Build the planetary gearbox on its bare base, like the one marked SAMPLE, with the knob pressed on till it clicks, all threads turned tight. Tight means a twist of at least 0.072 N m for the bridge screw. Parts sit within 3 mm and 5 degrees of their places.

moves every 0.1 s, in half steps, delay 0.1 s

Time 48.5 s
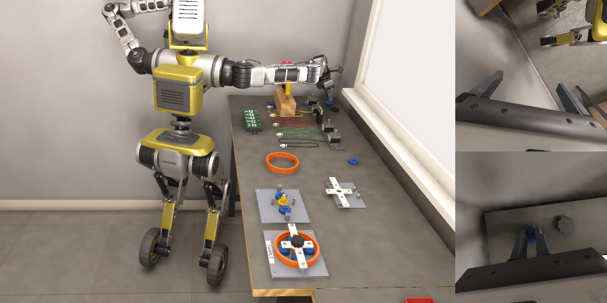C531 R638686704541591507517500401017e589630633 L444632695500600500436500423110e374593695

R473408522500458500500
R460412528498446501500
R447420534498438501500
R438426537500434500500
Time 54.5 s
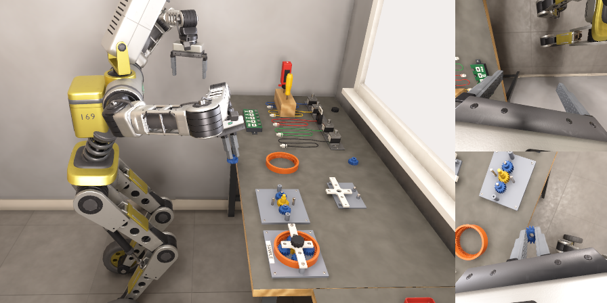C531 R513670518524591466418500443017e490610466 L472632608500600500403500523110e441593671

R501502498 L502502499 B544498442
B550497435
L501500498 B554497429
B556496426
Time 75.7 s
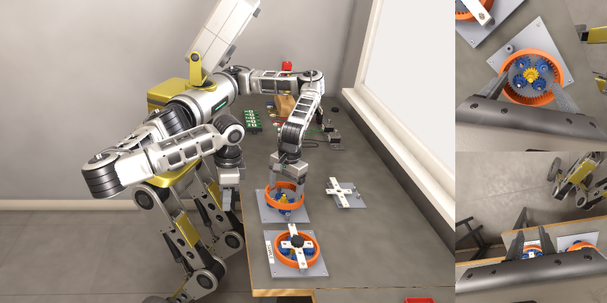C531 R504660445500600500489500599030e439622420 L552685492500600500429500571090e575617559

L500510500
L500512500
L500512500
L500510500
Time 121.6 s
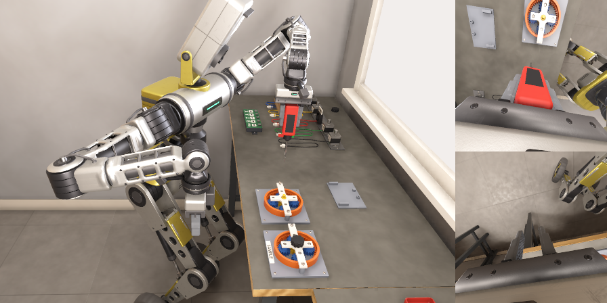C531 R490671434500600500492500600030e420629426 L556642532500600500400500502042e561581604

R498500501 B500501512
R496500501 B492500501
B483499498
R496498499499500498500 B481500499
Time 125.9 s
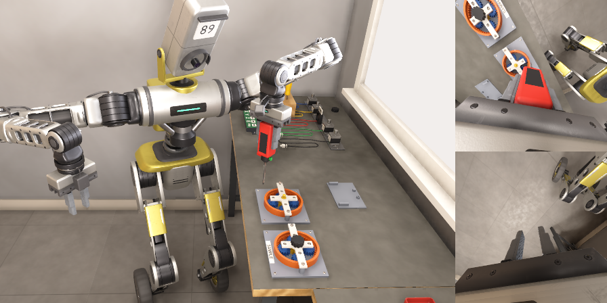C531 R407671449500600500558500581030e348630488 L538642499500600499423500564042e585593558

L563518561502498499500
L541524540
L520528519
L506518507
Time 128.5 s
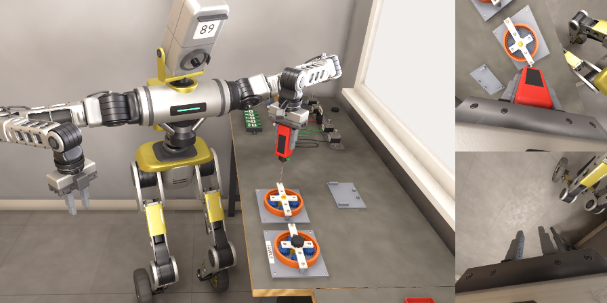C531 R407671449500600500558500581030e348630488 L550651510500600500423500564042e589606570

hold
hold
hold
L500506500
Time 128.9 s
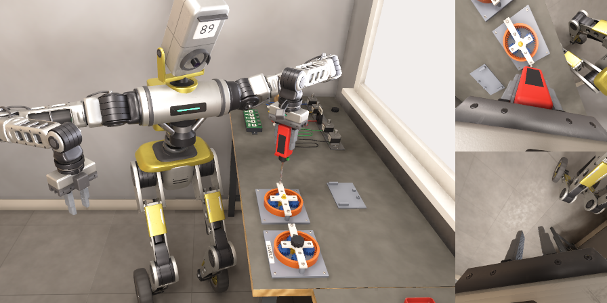C531 R407671449500600500558500581030e348630488 L550651510500600500423500564042e589606570

hold
hold
hold
hold
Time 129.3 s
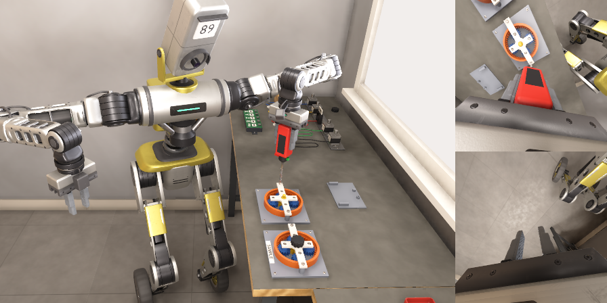C531 R407671449500600500558500581030e348630488 L550651510500600500423500564042e589606570

hold
hold
L500506500
hold
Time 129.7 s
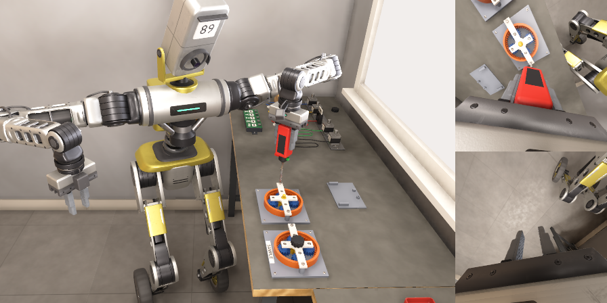C531 R407671449500600500558500581030e348630488 L550651510500600500423500564042e589606570

hold
hold
hold
hold
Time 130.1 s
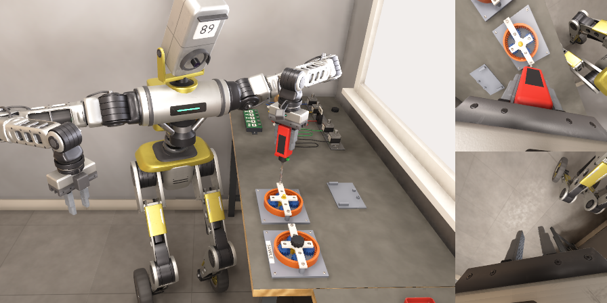C531 R407671449500600500558500581030e348630488 L550651510500600500423500564042e589606570

L500506500
hold
hold
hold
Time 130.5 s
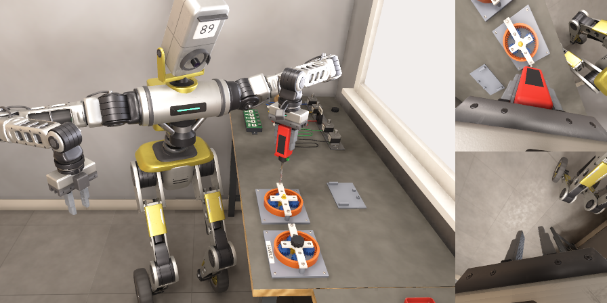C531 R407671449500600500558500581030e348630488 L550651510500600500423500564042e589606570

hold
hold
hold
hold
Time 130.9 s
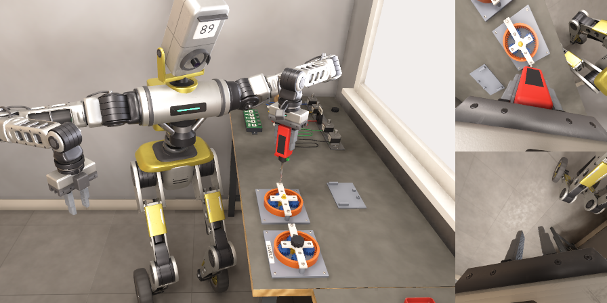C531 R407671449500600500558500581030e348630488 L550651510500600500423500564042e589606570

hold
L500506500
hold
hold
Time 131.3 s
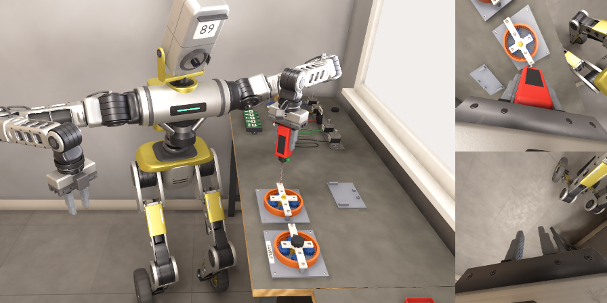C531 R407671449500600500558500581030e348630488 L550651510500600500423500564042e589606570

hold
hold
hold
hold
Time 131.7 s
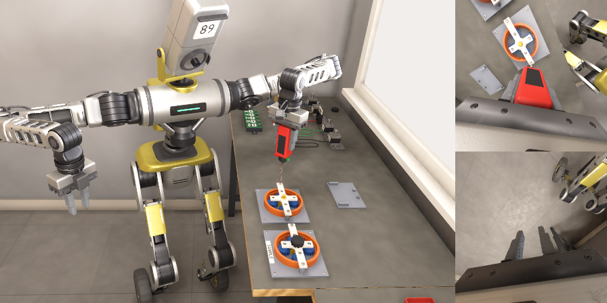C531 R407671449500600500558500581030e348630488 L550651510500600500423500564042e589606570

hold
hold
hold
hold
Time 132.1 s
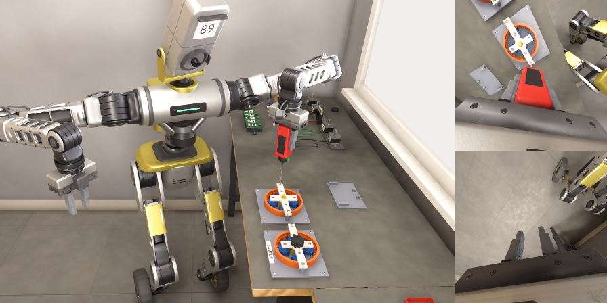C531 R407671449500600500558500581030e348630488 L550651510500600500423500564042e589606570

L500506500
hold
hold
hold
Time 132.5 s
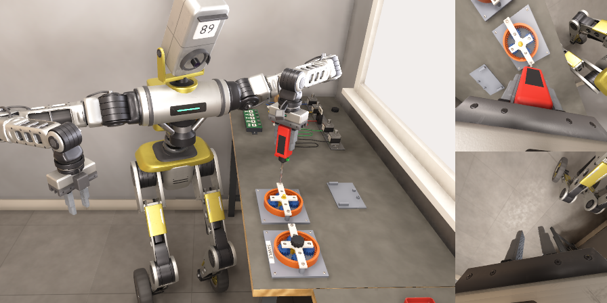C531 R407671449500600500558500581030e348630488 L550652510501600500423500564042e589606570

hold
hold
hold
hold
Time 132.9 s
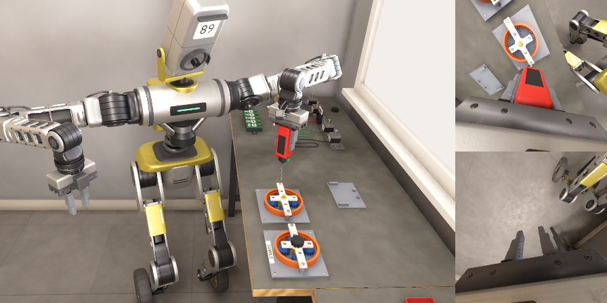C531 R407671449500600500558500581030e348630488 L550652510500600500423500564042e589606570

hold
L500506500
hold
hold
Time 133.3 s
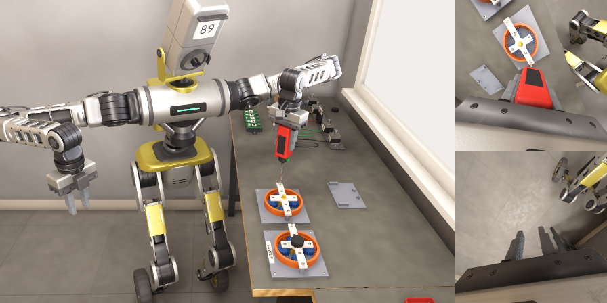C531 R407671449500600500558500581030e348630488 L550652510501600500423500564042e589606570

hold
hold
hold
hold
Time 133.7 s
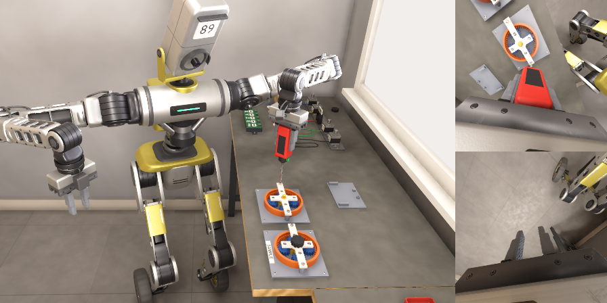C531 R407671449500600500558500581030e348630488 L550652510501600500423500564042e589606570

hold
hold
L500506500
hold
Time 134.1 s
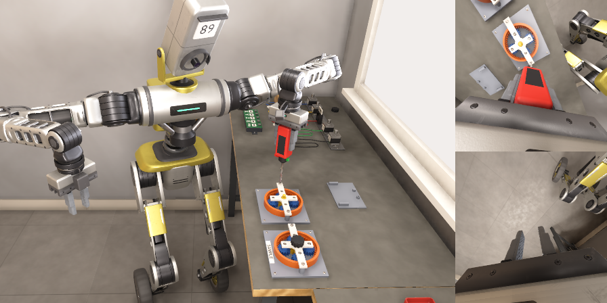C531 R407671449500600500558500581030e348630488 L550652510501600500423500564042e589606570

hold
hold
L500506500
hold
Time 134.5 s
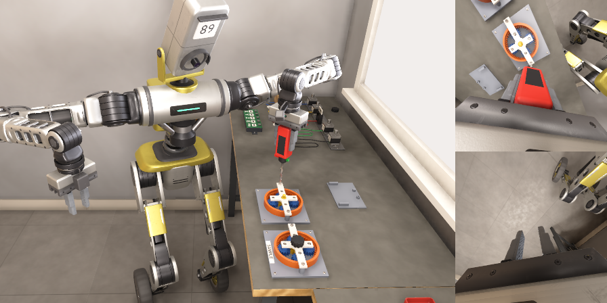C531 R407671449500600500558500581030e348630488 L550652510501600500423500563042e589606570

hold
hold
hold
hold
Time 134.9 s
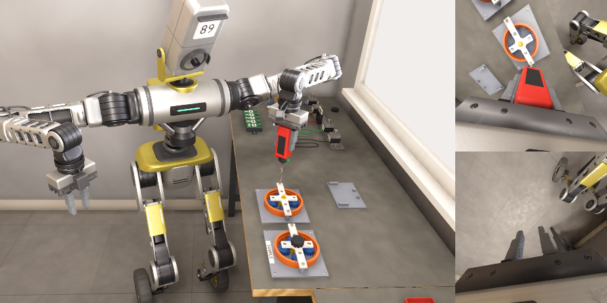C531 R407671449500600500558500581030e348630488 L550652510500600500422500563042e589606570

hold
hold
hold
hold
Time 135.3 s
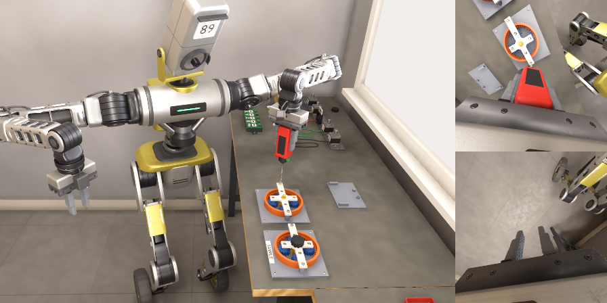C531 R407671449500600500558500581030e348630488 L550652510500600500421500562042e589606570

hold
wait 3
L500488500
L501472496
L500458477
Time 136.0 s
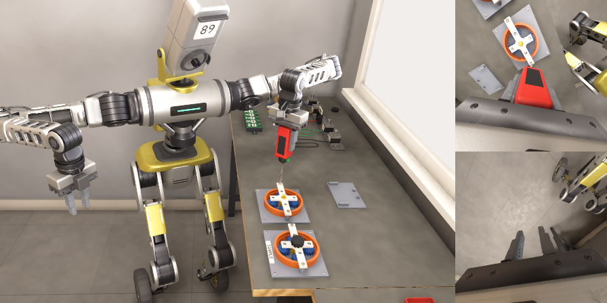C531 R407671449500600500558500581030e348630488 L550652510500600501422499562042e589606570

L501444452
L500436421493502498500
L502474412e483458432
L508496404500498500500
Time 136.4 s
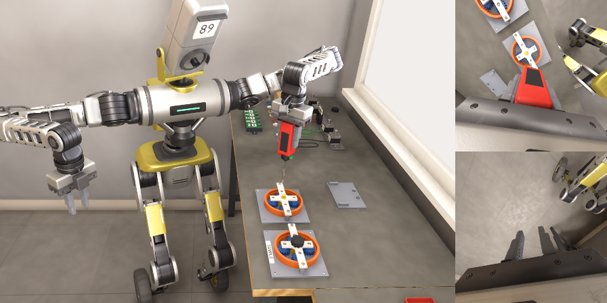C531 R407671449500600500558500581030e348630488 L551643495500600500423500563042e586595558

L506502405
L502508414500498500500
L504516428
L504522455500498500500
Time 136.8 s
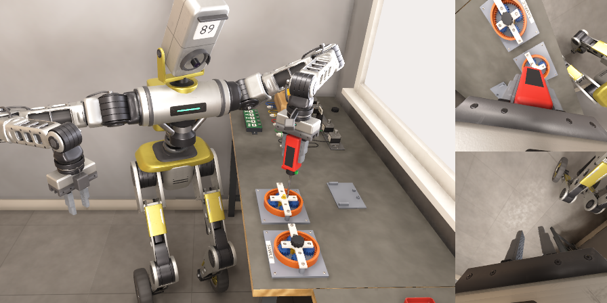C531 R407671449500600500558500581030e348630488 L552645476500600500422500562042e581590543

L501524481
L501516496
hold
hold
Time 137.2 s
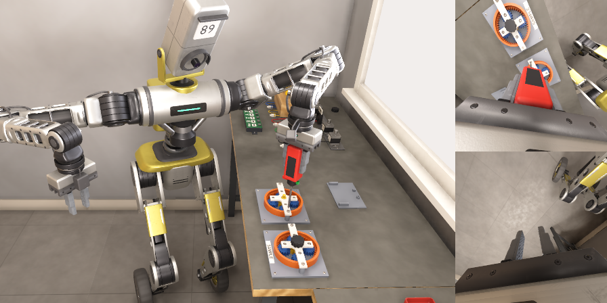C531 R407671449500600500558500581030e348630488 L552649474500600500421500562042e580591540

hold
L500500500
L499504498
L501506498
L502506499
L500506500
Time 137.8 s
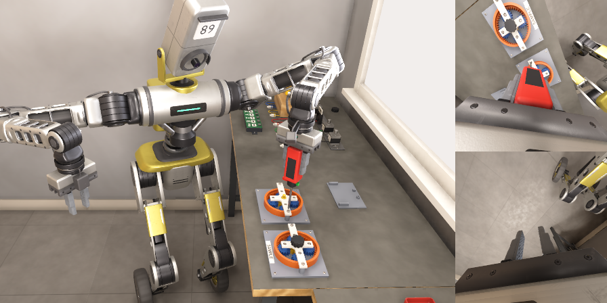C531 R407671449500600500558500581030e348630488 L552650473500600500421500562042e581592540

L498506501
L498504501
L500506500
hold
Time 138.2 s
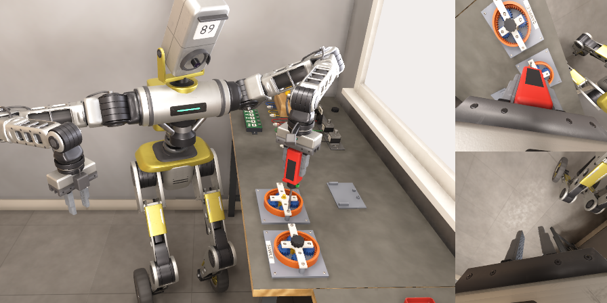C531 R407671449500600500558500581030e348630488 L552651474501600500421500562042e581592540

L500508500
hold
hold
hold
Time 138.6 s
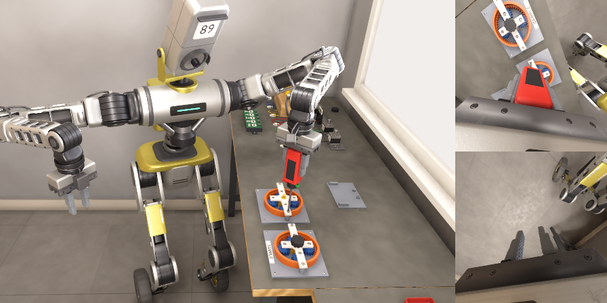C531 R407671449500600500558500581030e348630488 L552651474501600500421500562042e581592540

hold
hold
hold
hold
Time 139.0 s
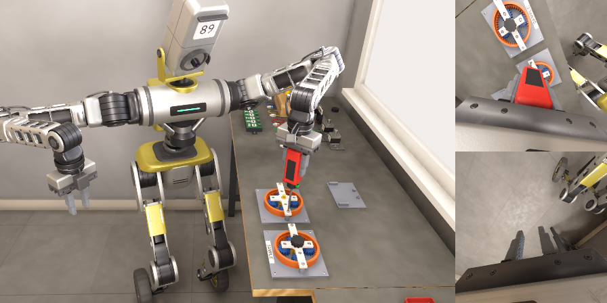C531 R407671449500600500558500581030e348630488 L552651474501600500421500562042e581592540

hold
hold
hold
L500508500
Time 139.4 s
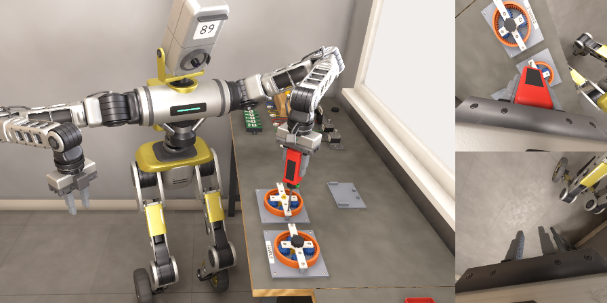C531 R407671449500600500558500581030e348630488 L552651474501600500421500562042e581592539

hold
hold
hold
hold
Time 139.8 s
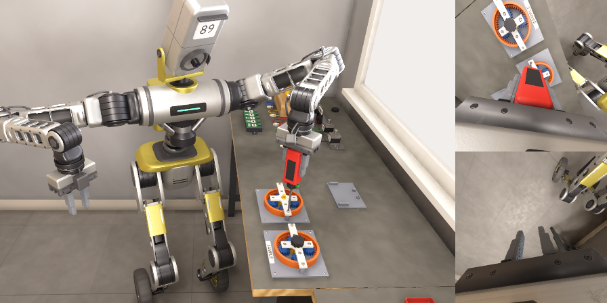C531 R407671449500600500558500581030e348630488 L552651474501600500421500562042e581592539

hold
hold
L500508500
hold
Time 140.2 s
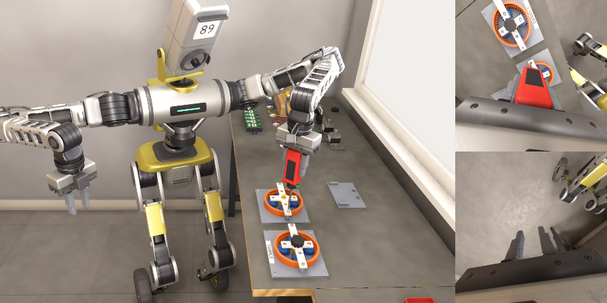C531 R407671449500600500558500581030e348630488 L552651474501600500421500562042e581592539

hold
hold
hold
L500508500
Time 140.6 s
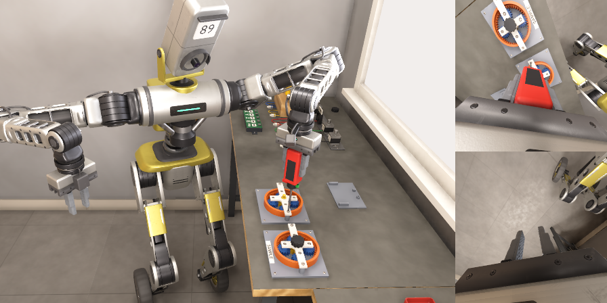C531 R407671449500600500558500581030e348630488 L552651474501600500421500562042e581592539

hold
hold
hold
hold
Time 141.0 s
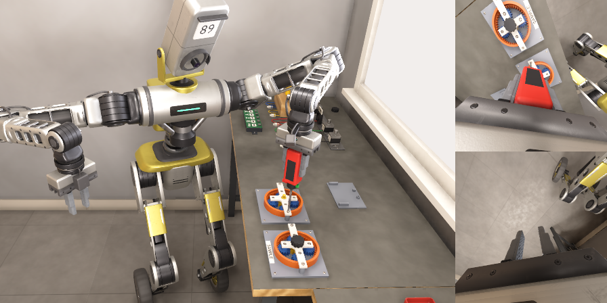C531 R407671449500600500558500581030e348630488 L552651474501600500421500562042e581592539

hold
L500508500
hold
hold
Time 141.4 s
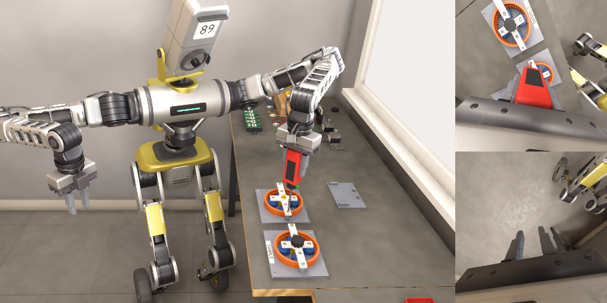C531 R407671449500600500558500581030e348630488 L552651474501600500421500562042e581592539

hold
hold
hold
hold
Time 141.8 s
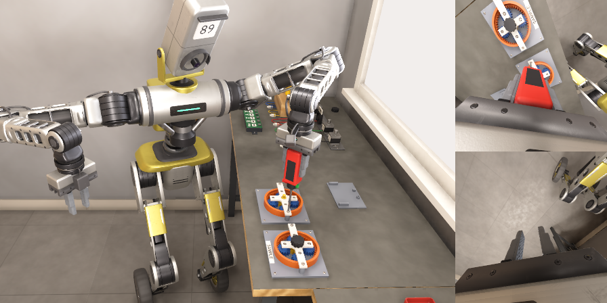C531 R407671449500600500558500581030e348630488 L552651474501600500421500562042e581592539

hold
hold
L500508500
hold
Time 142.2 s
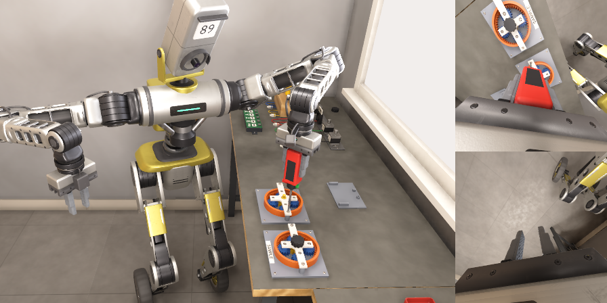C531 R407671449500600500558500581030e348630488 L552652474501600500421500562042e581592539

hold
hold
hold
hold
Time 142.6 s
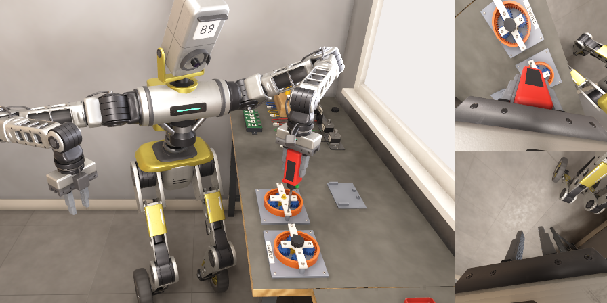C531 R407671449500600500558500581030e348630488 L552652474501600500421500562042e581592539

hold
hold
hold
hold
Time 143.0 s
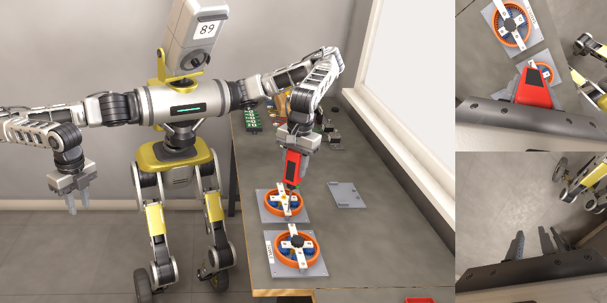C531 R407671449500600500558500581030e348630488 L552652474501600500421500562042e581592539

L500508500
hold
hold
hold
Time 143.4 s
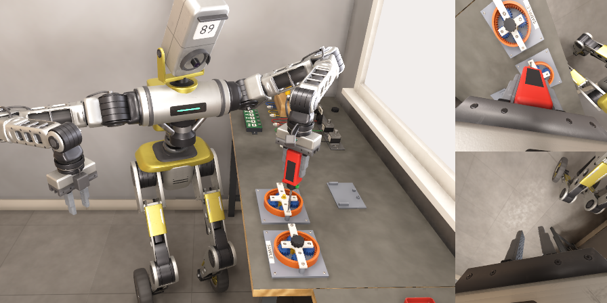C531 R407671449500600500558500581030e348630488 L552652474501600500421500562042e581592539

hold
hold
hold
hold
